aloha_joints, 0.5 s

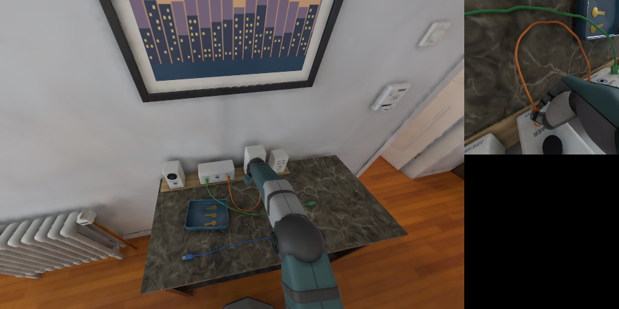R joints -80 63 58 34 -118, 226 729 64, 63 50 -60, -71 6 -70, 2, tips 17 34 124, 16 58 124, 7 45 63. Torso joints 575. Base. Head 75 45. Camera -39 251 769, 18 68 -71, 97 -26 0
[-1.396, 1.092, 1.011, 0.585, -2.052, 0.02, 0.017, 0.034, 0.124, 0.016, 0.058, 0.124, 0.007, 0.045, 0.063, 0.575, 0.000, 0.000, 0.000, 1.308, 0.787]

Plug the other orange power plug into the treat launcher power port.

[-1.391, 1.115, 0.957, 0.612, -2.058, 0.00, 0.019, 0.064, 0.110, 0.022, 0.030, 0.110, 0.007, 0.045, 0.062, 0.575, 0.000, 0.000, 0.000, 1.308, 0.786]
